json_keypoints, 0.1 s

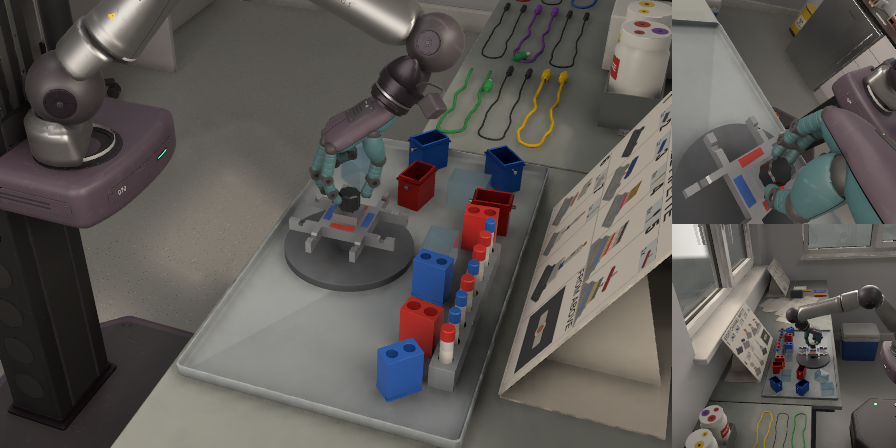R 526 -9 108, 0 -1 -100, -86 -52 1, 28, tips 15 25 124, 25 68 126, 6 68 126, -10 43 56, -22 41 51. Base. Camera 882 -968 778, -30 76 -58, 93 36 -1
{"arm": {"points": [526.6, -8.4, 228.5, 547.0, 3.3, 108.3, 505.6, -21.7, 108.6], "thumb": [15.0, 24.7, 124.0], "index": [24.5, 67.5, 125.7], "middle": [5.9, 68.5, 125.6], "ring": [-9.9, 42.9, 55.7], "little": [-22.2, 41.4, 50.7]}, "base": [0.0, 0.0, 0.000]}

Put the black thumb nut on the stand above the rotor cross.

{"arm": {"points": [526.0, -8.0, 225.4, 545.3, 13.1, 105.1, 506.2, -31.1, 105.6], "thumb": [14.9, 20.3, 124.2], "index": [23.9, 73.4, 125.8], "middle": [5.8, 73.8, 125.6], "ring": [-9.9, 41.3, 59.8], "little": [-21.7, 39.9, 53.7]}, "base": [0.0, 0.1, 0.000]}
